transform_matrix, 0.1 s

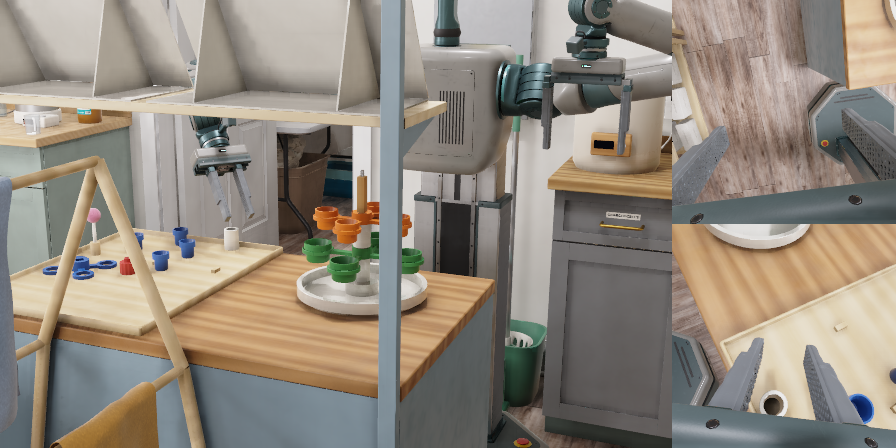R 465 -348 102, 38 53 -76, 82 -57 1, 46. L 427 399 304, 0 0 -100, 0 -100 0, 128. Base. Camera 2226 708 618, -88 -41 -26, -42 91 0
right matrix: 0.432 0.818 0.380 0.465 0.624 -0.575 0.529 -0.348 0.652 0.008 -0.759 0.102; gripper: 0.046
left matrix: 1.000 0.001 -0.002 0.427 0.001 -1.000 -0.001 0.399 -0.002 0.001 -1.000 0.304; gripper: 0.128
base: 0.000 0.000 0.000

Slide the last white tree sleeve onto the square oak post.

right matrix: 0.425 0.803 0.418 0.438 0.570 -0.596 0.565 -0.383 0.703 -0.001 -0.711 0.083; gripper: 0.043
left matrix: 1.000 0.001 -0.003 0.427 0.001 -1.000 0.000 0.399 -0.003 0.000 -1.000 0.304
